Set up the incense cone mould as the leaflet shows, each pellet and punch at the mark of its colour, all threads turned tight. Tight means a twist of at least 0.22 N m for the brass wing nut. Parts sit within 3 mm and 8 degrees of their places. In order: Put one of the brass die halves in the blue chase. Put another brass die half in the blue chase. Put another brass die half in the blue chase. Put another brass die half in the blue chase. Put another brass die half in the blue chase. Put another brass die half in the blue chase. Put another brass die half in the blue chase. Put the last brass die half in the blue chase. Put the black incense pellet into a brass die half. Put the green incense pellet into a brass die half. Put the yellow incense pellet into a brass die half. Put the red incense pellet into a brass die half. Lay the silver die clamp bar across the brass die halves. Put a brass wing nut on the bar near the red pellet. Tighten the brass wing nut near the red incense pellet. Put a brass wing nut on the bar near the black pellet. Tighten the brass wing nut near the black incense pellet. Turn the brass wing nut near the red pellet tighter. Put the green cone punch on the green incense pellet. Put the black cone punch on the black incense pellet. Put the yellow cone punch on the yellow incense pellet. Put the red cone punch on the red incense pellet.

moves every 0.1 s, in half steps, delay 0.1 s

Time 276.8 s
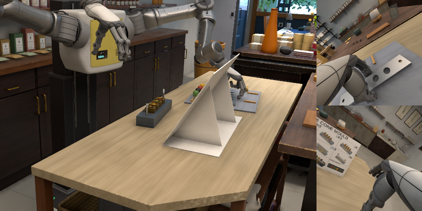C517 R467544521500600500581500442104t509490633i525612635m506613635r489613631e362510552 L594614667500600500402500521053t513484634i525414635m507415635r489457572e562518750

Lt500497500i500504500m500503500
Lt501494500i500507500m500507500
Lt502490500i500510500m500510500
Lt502489500i500511500m500507500
Lt501489498i500505499m500505498r500499498
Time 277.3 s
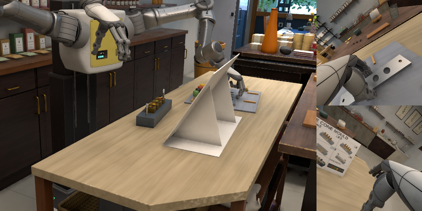C517 R467544521500600500581500442104t509490633i525612635m506613635r489613631e362510552 L594614667500600500402500521040t514478634i526422636m507422636r489457572e562518750

Lt502477494i499510497m500510496r500500497
Lt503467489i498515495m499515494r500500497
L498500501t503469490m499514495r500500497
L498488501t503467489i498517495m499517494r500500497
L498466501t503468490i498517496r500500497
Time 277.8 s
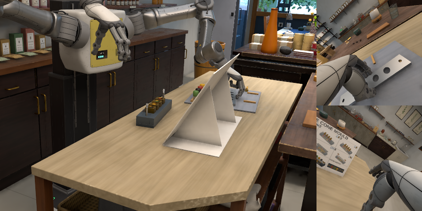C517 R467544521500600500581500442104t509490633i525612635m506613635r489613631e362510552 L594614667500600500402500521036t514475634i525423635m506423635r489456567e562518750

L494434499t503468489r500500497e488460510
L484402498t503467489r500499497e480444513
L466390491500502500500t503467489r500499497e478440510
L441392483t503467489r500499497e478444503
L418416470t503467489r500499498e486452483
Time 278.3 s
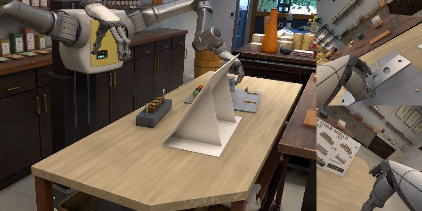C517 R467544521500600500581500442104t509490633i525612635m506613635r489613631e362510552 L589595666500600500402500522036t514475634i525423635m506423635r489456562e558508754

L398448457501502502500t502467489e496462457
L390474445501504502500t502467489r500498499e504470428
L388490434t502467489e508474409
L391494428500504500500t502467489e505478390
L393498424501504502500t502467489e498478380
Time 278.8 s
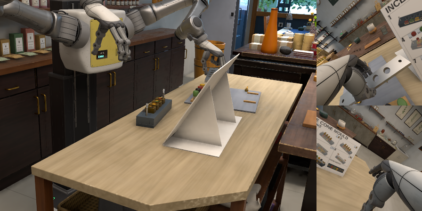C517 R467544521500600500581500442104t509490633i525612635m506613635r489613631e362510552 L563585653500600500403500523036t514475634i525423635m506423635r489453560e557499742

L395496420501504502500t502467489
L399498418t502467489
L401496417500504500500t502467489e475488370
L403498417t502467489m500516495e465490373
L405498416498504501500t502467489e456492378
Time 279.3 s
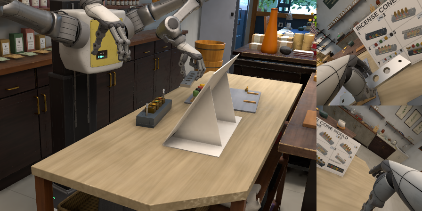C517 R467544520500600500581500442104t509490633i525612635m506613635r489613631e362510552 L537585631500600501404500526036t514475634i525423635m506423635r489453560e554494710

L407496415t502467489e450498382
L408496414t501467489e444502388
L407498412500504500500t501467489m499517494e440508393
L414500415t501467489e436512401
L422506420498502501500t501467489e439518411
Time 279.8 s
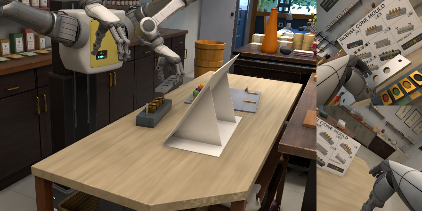C517 R467544520500600500581500442104t509490633i525612635m506613635r489613631e362510552 L513586607500600501404500529036t514475634i525423635m507423635r489453560e540494679

L439518439t501467489e453524431
L468530469498502501500t501467489
L489528490t501467489
L501514502t501467489
Lt501467489
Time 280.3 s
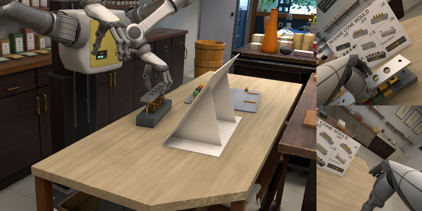C517 R467544520500600500581500442104t509490633i525612635m506613635r489613631e363510552 L502592596500600501404499529036t514475634i525423635m506423635r489453560e530499663

Lt501467489
Lt501467489
Lt501467489
L499496503t501467489
L501496504t501467489
Lt500467489
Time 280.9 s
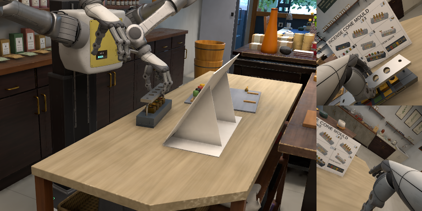C517 R466544520500600500581500442104t509490633i525612635m506613635r489613631e363510552 L503592596500600501404499530036t514475634i525423635m506423635r489453560e530499663

Lt500467489
Lt500467489
Lt500467489
Lt500467489
Lt500467489
Lt500467489
Lt500467489
Lt500467489
Lt500467489
L498500504t500467489
L498504504t500467489
L499508506t500467489
L499508503t499467489
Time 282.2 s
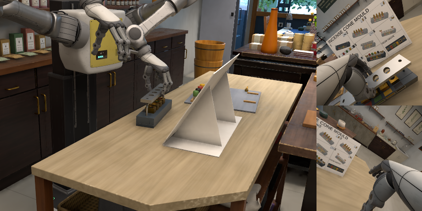C517 R467544521500600500581500442104t509490633i525612635m506613635r489613631e363510552 L502593596500600501404499529036t514475634i525423635m506423635r489453560e530500663

L499508503t499467489
L499508503t499467489
L498510504t499467489
L498510504t499467489i499517496
L499508503t499467489
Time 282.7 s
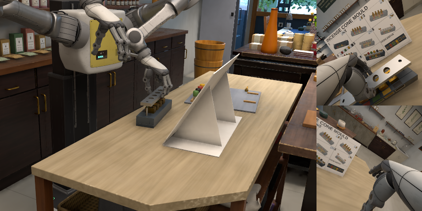C517 R467544521500600500581500442104t509490633i525612635m506613635r489613631e363510552 L502596596500600501404499530036t514475634i525423635m506423635r489453560e530502662

L501508504t499467489
L501508504t499467489
L499508503t499467489
L499508503t499467489
L499508503t499467489
